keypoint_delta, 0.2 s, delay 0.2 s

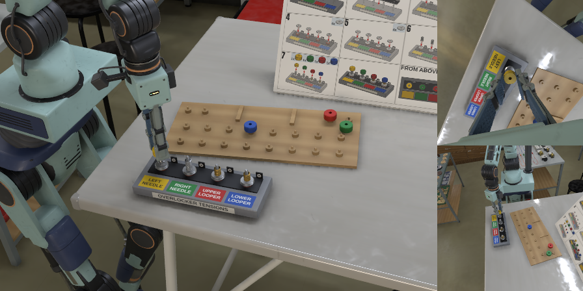R -182 784 974, 1 100 0, -39 0 92, 25. Base. Camera 870, -5 63 77, 100 8 0

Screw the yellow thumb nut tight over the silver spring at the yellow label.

R500500500467500509533500491
